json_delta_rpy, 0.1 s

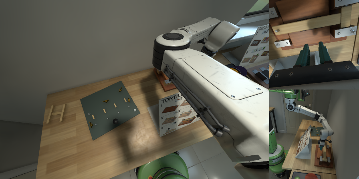R 768 -312 155, 1 0 -100, 0 -100 0, 28. Base. Head -17 63. Camera 503 176 618, 43 -13 -89, -29 -96 0

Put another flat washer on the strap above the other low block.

{"arm": {"position": {"x": -1.4, "y": 23.2, "z": -1.4}}}
